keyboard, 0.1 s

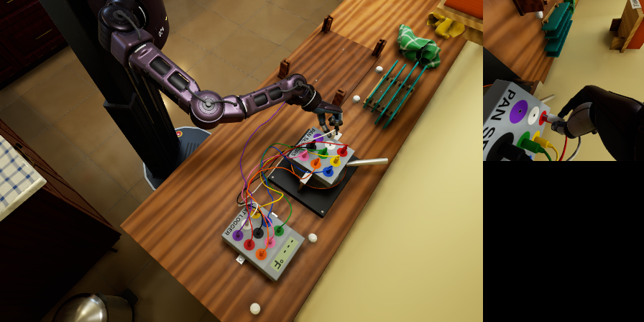R 277 751 487, 28 66 -70, 93 -2 36, 2, tips 15 28 105, 14 49 106, 5 37 55, -9 35 50, -18 34 45. Base. Camera 942, -1 89 46, 100 2 0

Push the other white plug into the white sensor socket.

> d1 f1 s1 x2
